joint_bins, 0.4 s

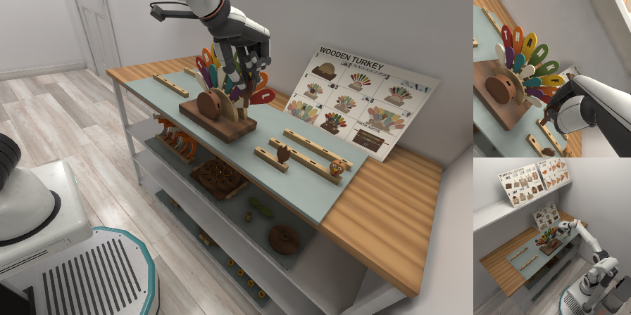R joints 20 -4 100 13 49 -72, 633 -138 1067, 22 -23 -95, 92 36 13, 0, tips 24 73 168, 30 93 178, 6 93 179, -14 57 94, -30 56 85. Torso joints 364. Base. Camera 245 -550 1297, 54 54 -65, 78 -62 12

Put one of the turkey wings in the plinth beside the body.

81 110 137 53 124 192 0 128 128 128 128 128 128 128 128 128 128 128 128 128 128 128 128 128 128 128
